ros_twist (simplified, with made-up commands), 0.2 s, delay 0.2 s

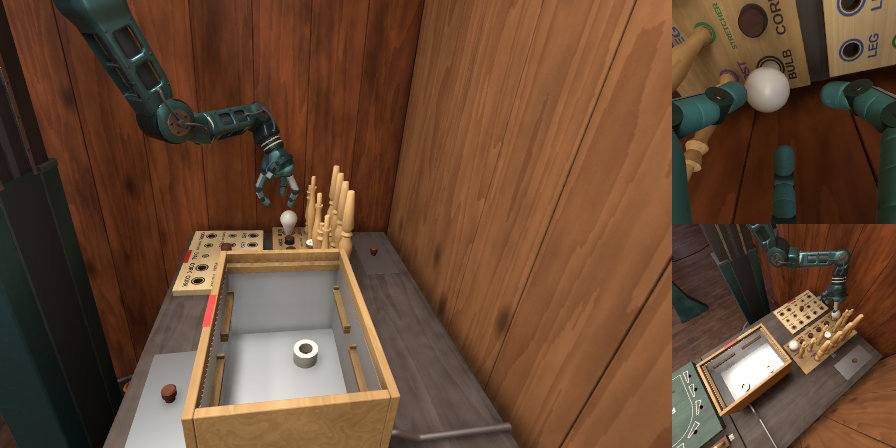R 402 312 156, 6 17 -98, -76 64 6, 63, tips 0 -40 152, 35 20 152, -35 20 152. Base. Camera 436 -673 557, 13 89 -44, 99 -10 8

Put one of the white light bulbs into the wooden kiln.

twist: {linear: {x: 0.062, y: 0.033, z: -0.082}, angular: {x: -0.04, y: -0.05, z: 0.49}}
gripper: {position: 0.064}
thumb: {thumb_x: 0.000, thumb_y: 0.000, thumb_z: 0.000}
index: {index_x: 0.000, index_y: 0.000, index_z: 0.000}
middle: {middle_x: 0.000, middle_y: 0.000, middle_z: 0.000}
cmd_vel: {linear: {x: 0.000, y: 0.000}, angular: {z: 0.00}}
